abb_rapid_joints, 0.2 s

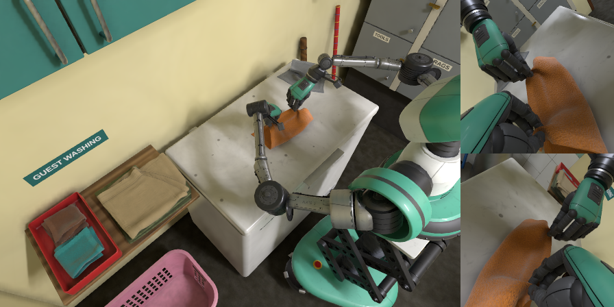R joints 86 39 -83 82 106 -60 -52, 559 -78 941, 11 -1 -99, 8 100 0, 0, tips 18 47 121, 21 60 126, 4 52 123, -13 50 122, -28 52 110. L joints 70 35 -59 82 88 -70 -49, 567 80 940, 14 1 -99, -10 99 -1, 0, tips 17 -48 120, 19 -62 126, 3 -54 123, -13 -52 122, -27 -55 109. Torso joints 262. Base. Camera 39 695 1906, 45 -34 -83, -65 -76 -4
T_ROB_R: MoveAbsJ [86.4,39.1,-83.3,82.1,106.2,-59.5,-51.7], vmax, fine, tool0;
T_ROB_R: g_MoveTo 0.0;
T_ROB_R: Set_thumb [18.2,47.5,120.5];
T_ROB_R: Set_index [21.1,59.9,126.2];
T_ROB_R: Set_middle [4.5,51.5,123.3];
T_ROB_R: Set_ring [-12.7,50.2,122.0];
T_ROB_R: Set_little [-28.0,52.0,109.6];
T_ROB_L: MoveAbsJ [69.8,35.0,-59.0,82.4,88.2,-69.6,-49.5], vmax, fine, tool0;
T_ROB_L: g_MoveTo 0.0;
T_ROB_L: Set_thumb [16.6,-47.9,119.9];
T_ROB_L: Set_index [19.0,-62.2,125.7];
T_ROB_L: Set_middle [2.9,-54.2,123.2];
T_ROB_L: Set_ring [-12.8,-52.3,121.9];
T_ROB_L: Set_little [-27.2,-54.7,109.5];
Set_torso [261.8];
Set_base [0.0,0.0,0.0];

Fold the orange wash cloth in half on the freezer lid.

T_ROB_R: MoveAbsJ [85.1,36.7,-83.1,77.5,106.4,-59.4,-54.5], vmax, fine, tool0;
T_ROB_R: Set_thumb [21.1,77.3,101.4];
T_ROB_R: Set_index [19.9,32.8,113.8];
T_ROB_R: Set_middle [4.7,44.5,119.1];
T_ROB_R: Set_ring [-12.7,50.1,122.0];
T_ROB_L: MoveAbsJ [69.8,32.8,-59.2,77.6,88.0,-69.0,-52.6], vmax, fine, tool0;
T_ROB_L: Set_thumb [20.8,-75.7,101.9];
T_ROB_L: Set_index [20.0,-35.2,113.7];
T_ROB_L: Set_middle [4.3,-47.1,119.6];
T_ROB_L: Set_ring [-12.8,-52.9,121.9];
T_ROB_L: Set_little [-27.5,-55.0,109.5];
Set_base [0.0,0.1,0.0];
